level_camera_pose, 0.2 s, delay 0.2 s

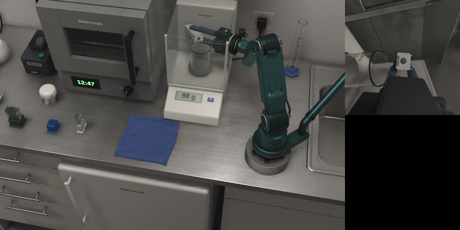R 37 1067 1257, -85 9 52, 4 -97 23, 24. Camera 1299, -3 77 64, 100 3 0
R509767564415509552504403523024

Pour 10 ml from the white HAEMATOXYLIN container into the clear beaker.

R509767564415509552504403524019
